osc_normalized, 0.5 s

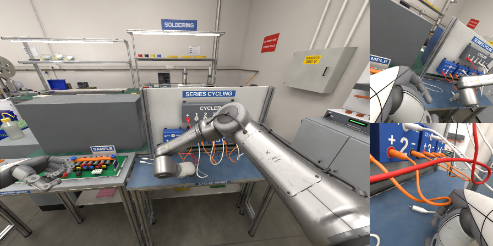R 643 -64 782, 39 -7 -92, 15 -98 14, 11, tips 17 31 122, 18 70 123, 7 47 80, -11 43 71. L 441 339 1022, -11 -88 -47, -99 8 9, 11, tips 17 -31 122, 18 -70 123, 7 -47 80, -11 -43 71. Base. Camera 147 -5 1340, 90 -7 -44, -8 -100 0

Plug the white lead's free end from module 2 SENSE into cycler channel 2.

[0.174, -0.101, -0.002, -0.037, 0.000, 0.015, 0.78, 0.000, 0.000, 0.000, 0.000, 0.000, 0.000, 0.000, 0.000, 0.000, 0.000, 0.000, 0.000, 0.000, 0.000, 0.000, 0.000, 0.000, 0.000, 0.80, 0.000, 0.000, 0.000, 0.000, 0.000, 0.000, 0.000, 0.000, 0.000, 0.000, 0.000, 0.000, 0.000, 0.000, 0.000]
